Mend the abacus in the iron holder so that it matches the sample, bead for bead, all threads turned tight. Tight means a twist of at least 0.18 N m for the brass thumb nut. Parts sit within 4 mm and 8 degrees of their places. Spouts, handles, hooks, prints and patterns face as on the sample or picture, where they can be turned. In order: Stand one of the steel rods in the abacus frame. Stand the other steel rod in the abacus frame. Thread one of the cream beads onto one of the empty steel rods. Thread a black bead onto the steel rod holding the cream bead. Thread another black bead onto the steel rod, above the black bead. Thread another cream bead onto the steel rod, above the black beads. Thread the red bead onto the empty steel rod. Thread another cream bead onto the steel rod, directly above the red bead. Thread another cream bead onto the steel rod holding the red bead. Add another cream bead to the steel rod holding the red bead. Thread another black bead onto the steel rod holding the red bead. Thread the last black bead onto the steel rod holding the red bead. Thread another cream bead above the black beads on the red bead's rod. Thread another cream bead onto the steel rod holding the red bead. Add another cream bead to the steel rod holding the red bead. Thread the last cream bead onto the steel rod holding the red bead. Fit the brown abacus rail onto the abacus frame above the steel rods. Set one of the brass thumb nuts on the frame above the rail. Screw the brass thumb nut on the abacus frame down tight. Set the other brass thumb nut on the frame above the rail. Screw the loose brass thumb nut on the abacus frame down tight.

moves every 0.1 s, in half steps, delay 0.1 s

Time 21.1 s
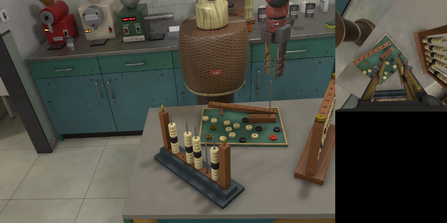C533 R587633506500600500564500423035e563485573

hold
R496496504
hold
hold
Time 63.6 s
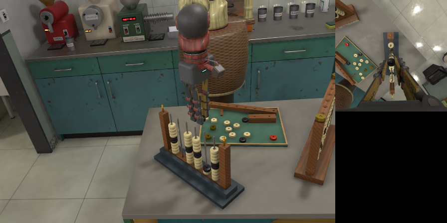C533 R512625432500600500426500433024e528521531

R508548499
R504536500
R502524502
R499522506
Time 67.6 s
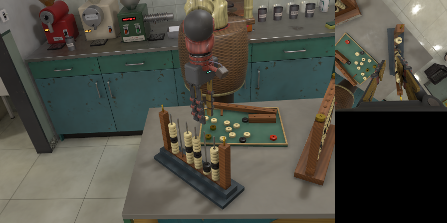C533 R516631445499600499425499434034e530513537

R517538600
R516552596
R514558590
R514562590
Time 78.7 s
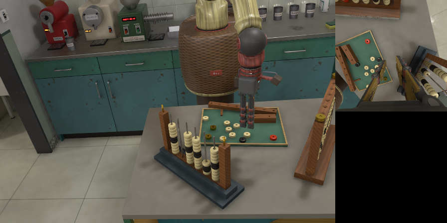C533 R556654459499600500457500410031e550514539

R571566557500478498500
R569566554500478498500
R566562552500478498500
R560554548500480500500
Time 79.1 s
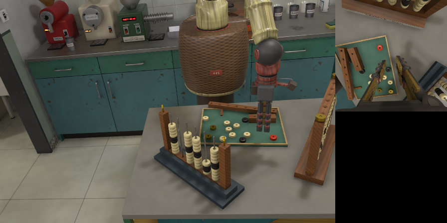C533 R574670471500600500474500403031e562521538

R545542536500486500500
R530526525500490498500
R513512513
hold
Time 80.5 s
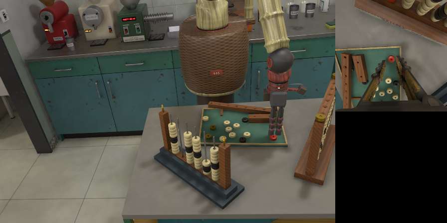C533 R583679478500600501484501401031e567524537

hold
hold
R500510504498498500500
R500524502
R500532504500498500500
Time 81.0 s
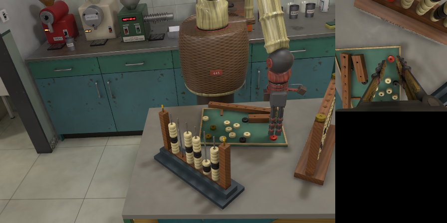C533 R583680477500600500484500401031e567524537

R498526502500498500500
R498522502
R498516502500500500488
R498508502500504500500
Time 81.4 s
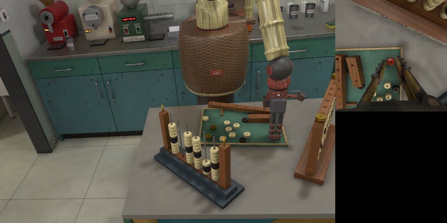C533 R583687477500600500486500401031e568530534

R498500504498508500500
hold
hold
hold
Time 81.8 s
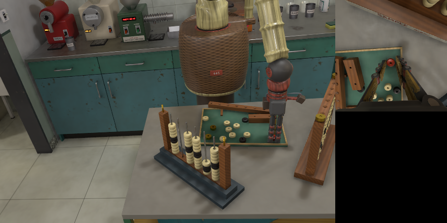C533 R583688478500600500482500402027e568530534

hold
hold
R498498502500500500494
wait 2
R490468499500502500500
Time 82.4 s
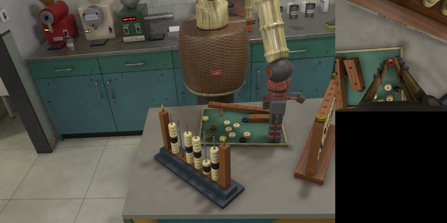C533 R583688478500600500482500402024e568530534

R478440496500504500500
R453422488500510498500
R427426485502516500500
R412432478500518500500
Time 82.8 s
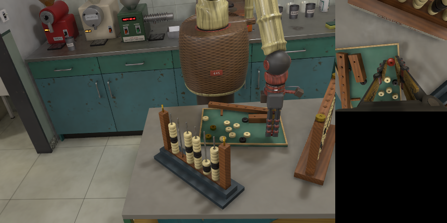C533 R576677476500600500477500403024e561521538

R408436476500520500500
R406438476500520500500
R408438478502520502500
R408438478500518502500
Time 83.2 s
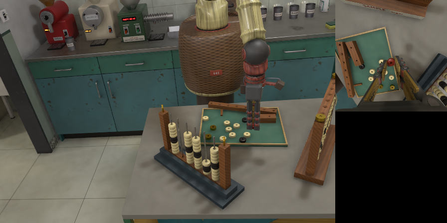C533 R559666472501600500465500406024e552515539

R408438478500518502500
R406436476500520502500
R406438476500520500500
R406440478500520500500
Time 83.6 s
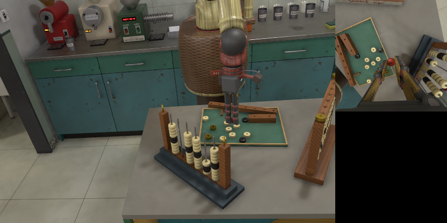C533 R538652466500600500451500413024e539508543

R406440478500520502500
R406440478500520502500
R408440476500518500500
R408442476500518500500
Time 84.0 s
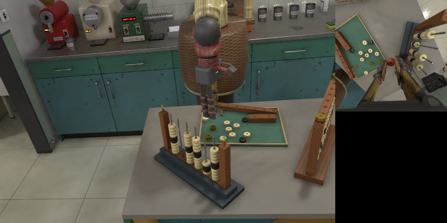C533 R520641462500600500440500420024e532506545

R408442478500520502500
R411446480500518502500
R421450481500516502500
R441464487500512500500
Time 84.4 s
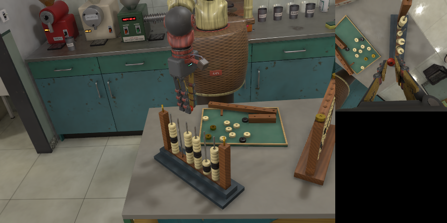C533 R499628457500600500429500430024e521505546

R463476491500508500500
R484486499
R496490500500502502500
hold
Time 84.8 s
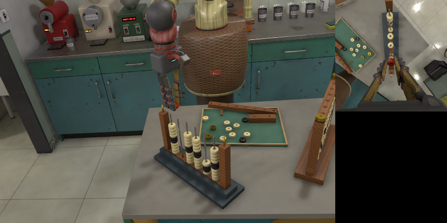C533 R492624455501600500425501433024e518506545

hold
hold
hold
R502498504
R504498504
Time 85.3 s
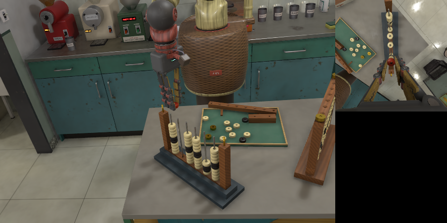C533 R492624455500600500425500434024e519506545

R504498502
hold
hold
hold
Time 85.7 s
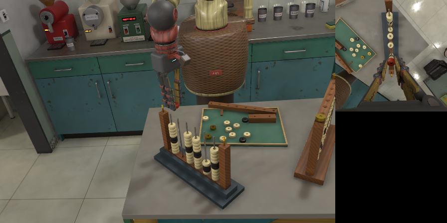C533 R492625455500600500425500434024e519506545

R504520498
R507540493
R507548493
R505534494
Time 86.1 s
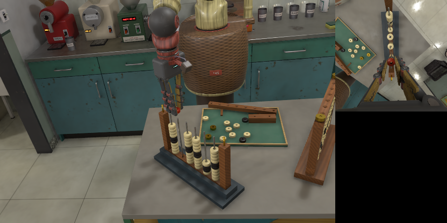C533 R493630454500600500425501434024e519509543

R502524502
R501522506
R501536506
R502558504
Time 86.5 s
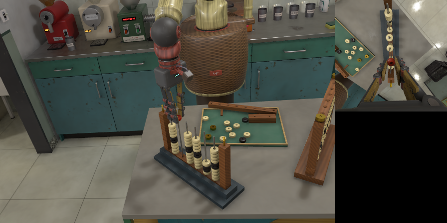C533 R493637453500600500425500434024e518512541

R502578502
R502588504
R501588506
R501582506
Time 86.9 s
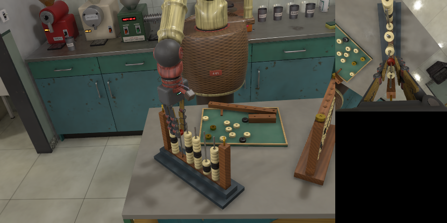C533 R493656453500600501425501434024e516524535

R502562504
R503544506498500500511
R502520504
R502506504
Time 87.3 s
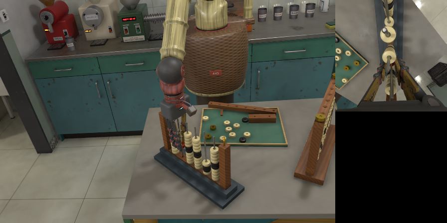C533 R493667454501600500425500434024e516529533

hold
hold
hold
hold
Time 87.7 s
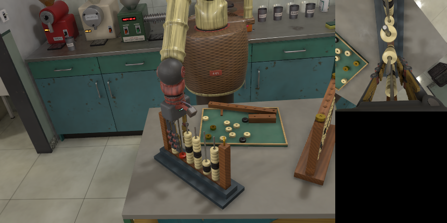C533 R493667454501600500425500434035e516530532

hold
R502466502
R502434502
R500402502
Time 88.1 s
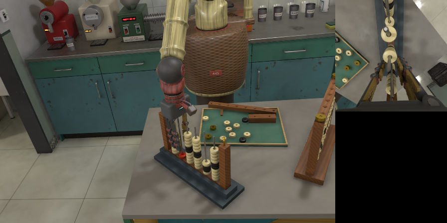C533 R493661453500600499425500434035e516526534

R501392506
R502384502
R506390505
R520408522502502500500
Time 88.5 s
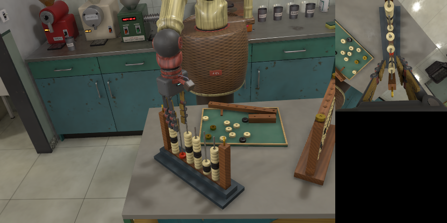C533 R493639454500600499425500434035e518513541

R538436546502504500500
R556478567502506500500
R567512578500506500500
R569540580502506500500
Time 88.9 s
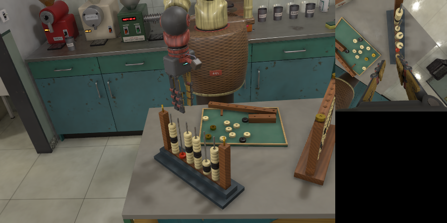C533 R504633466500600499423500437035e524501550

R564550574502508500500
R558560569502508500500
R558564569500508498500
R556566569500508498500
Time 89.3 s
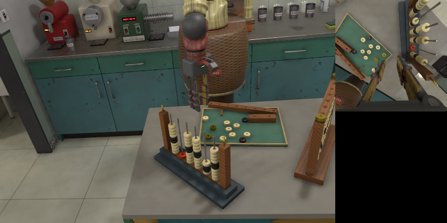C533 R517646480500600500419500441035e530500552

R554566567500508500500
R552568567500506500500
R554570565500506500500
R552570565500508500500
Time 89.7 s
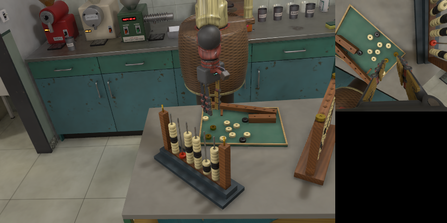C533 R527659492500600500417500445035e534502552

R552568565500508500500
R549562561500506498500
R541556554500506498500
R530542541
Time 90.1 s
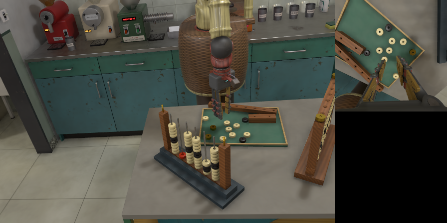C533 R540675505500600500414500449035e541509548

R521528530500502500500
R511512515
hold
hold
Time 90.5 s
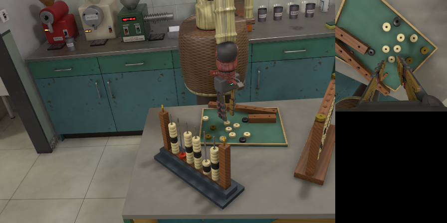C533 R543679509499600500413500450035e543512547

hold
hold
hold
R496496502
hold
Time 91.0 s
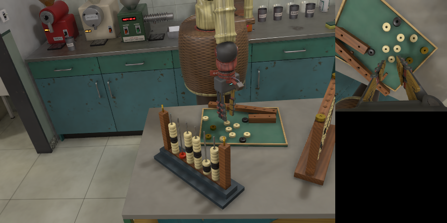C533 R543679509500600500413500450035e543512547

R496496502
hold
hold
R498512500
R498526500500498500500
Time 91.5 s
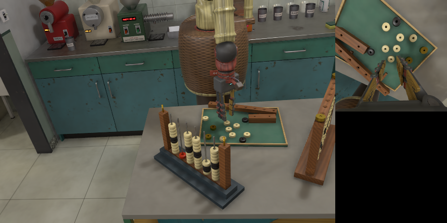C533 R543679509500600500413500450035e543512547

R498532502
R498526504
R498520504
R498518504498500500485
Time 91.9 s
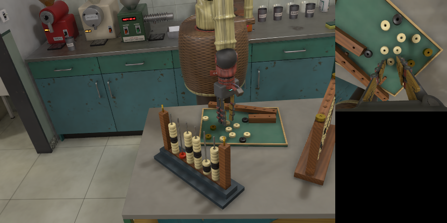C533 R542686509500600501414500449035e543518543

R498510502498502500500
R498502502500506500500
R498496502500506500500
hold
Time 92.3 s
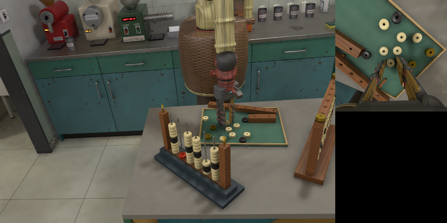C533 R542688509500600500412500452033e543519542

hold
hold
hold
R498498502500500498493
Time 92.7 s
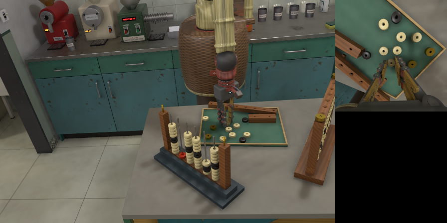C533 R542688509499600500412500452024e543519543

R498498502500500498504e500498476
Re502498476
R500498502
hold
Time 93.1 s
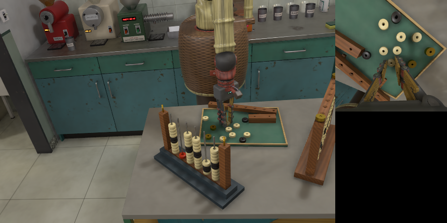C533 R542688508500600500412500452024e543519541

R498492502
R494468497
R489442491
R476420476500496500500
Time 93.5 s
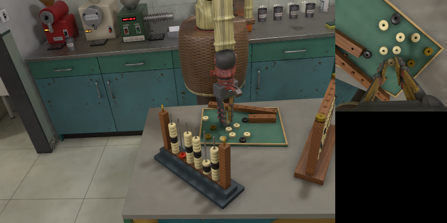C533 R542682507500600500412500452024e542514544

R461416462500494500500
R450416449500492500500
R447422443500492500500
R445426441502492500500
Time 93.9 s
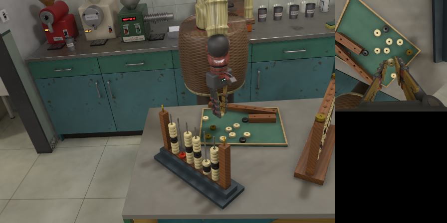C533 R532666498500600500415500448024e536504549

R445428439500492500500
R443428441500492500500
R443430441500492502500
R441432439500492502500
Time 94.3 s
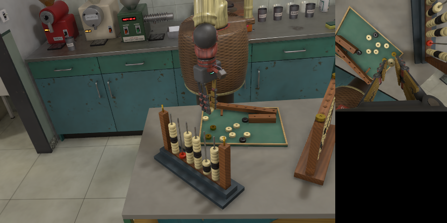C533 R522653487501600500418501443024e532501551

R439434436500492500500
R440436434500494500500
R440438434498494500500
R440440434498492500500
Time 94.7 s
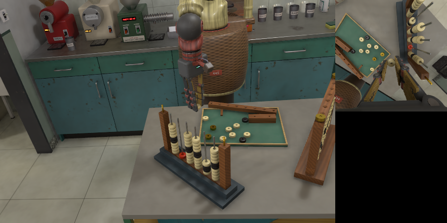C533 R508638471500600500421501439024e525500550

R440440434498492500500
R443446439500492502500
R450454447500494502500
R463464461
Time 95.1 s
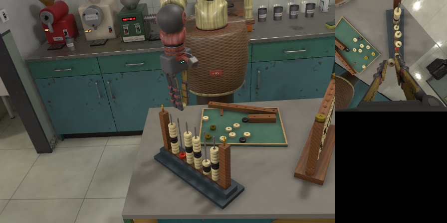C533 R496628460500600501424501435024e521503547

R476474474498498500500
R487484489
hold
hold
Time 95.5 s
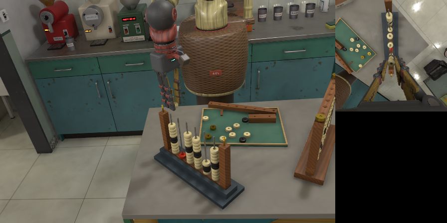C533 R491624455500600500425500434024e518505545

hold
hold
hold
R504498502
hold
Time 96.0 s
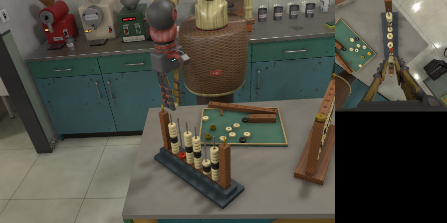C533 R492624455500600500425500434024e518506545

hold
hold
R506520497
R511540489
